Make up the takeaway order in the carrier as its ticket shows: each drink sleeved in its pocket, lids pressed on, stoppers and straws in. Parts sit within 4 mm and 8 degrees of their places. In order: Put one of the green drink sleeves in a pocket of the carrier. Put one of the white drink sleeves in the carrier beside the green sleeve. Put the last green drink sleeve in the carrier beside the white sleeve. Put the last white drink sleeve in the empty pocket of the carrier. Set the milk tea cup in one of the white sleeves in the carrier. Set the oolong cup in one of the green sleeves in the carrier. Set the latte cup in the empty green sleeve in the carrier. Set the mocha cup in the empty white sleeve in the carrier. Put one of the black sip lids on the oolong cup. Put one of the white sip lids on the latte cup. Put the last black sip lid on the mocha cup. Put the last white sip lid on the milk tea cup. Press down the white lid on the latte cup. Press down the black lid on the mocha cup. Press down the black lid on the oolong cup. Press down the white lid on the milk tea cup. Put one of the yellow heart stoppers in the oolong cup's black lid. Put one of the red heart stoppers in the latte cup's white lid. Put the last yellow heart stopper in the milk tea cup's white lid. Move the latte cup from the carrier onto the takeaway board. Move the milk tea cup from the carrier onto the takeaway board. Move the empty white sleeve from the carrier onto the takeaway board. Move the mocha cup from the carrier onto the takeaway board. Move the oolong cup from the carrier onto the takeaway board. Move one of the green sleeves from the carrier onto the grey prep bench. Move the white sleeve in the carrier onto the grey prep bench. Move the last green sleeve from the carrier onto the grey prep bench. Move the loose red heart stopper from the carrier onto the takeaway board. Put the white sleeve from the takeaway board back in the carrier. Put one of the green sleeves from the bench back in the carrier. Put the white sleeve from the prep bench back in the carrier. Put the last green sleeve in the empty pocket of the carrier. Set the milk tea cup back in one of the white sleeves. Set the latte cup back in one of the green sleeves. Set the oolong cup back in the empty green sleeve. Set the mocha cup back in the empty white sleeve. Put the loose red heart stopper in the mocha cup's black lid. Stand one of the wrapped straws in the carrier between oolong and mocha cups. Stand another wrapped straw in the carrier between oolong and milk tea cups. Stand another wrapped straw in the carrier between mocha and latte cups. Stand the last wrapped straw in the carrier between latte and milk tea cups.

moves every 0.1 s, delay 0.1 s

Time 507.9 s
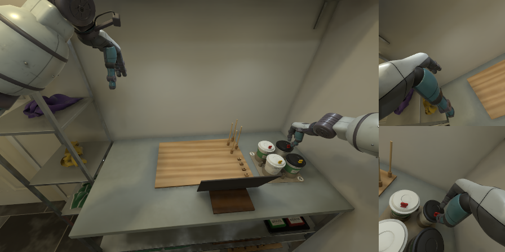C536 R646644411503599510517490598009t521537653i524579655m509554592e663549276 L432548394500600500511500401119t522514652i530370654m506370654e367559301

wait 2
R500508500500500501500t501502500i500498500
R500514499t501507499i500494499
R500515499t501500500i499500500
R500510501t500502500i500499500
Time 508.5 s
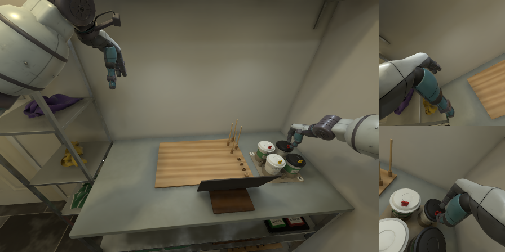C536 R646647411502600510517490598006t521539653i524577654m509554592e662550276 L432548394500600500511500401119t522514652i530370654m506370654e367559301

R500506500t501510497i502490497m500500498
R500503500t500499500i500501500m500500501
Rt500502500i500498500m499500500
Rt499494502i499506502m500500501
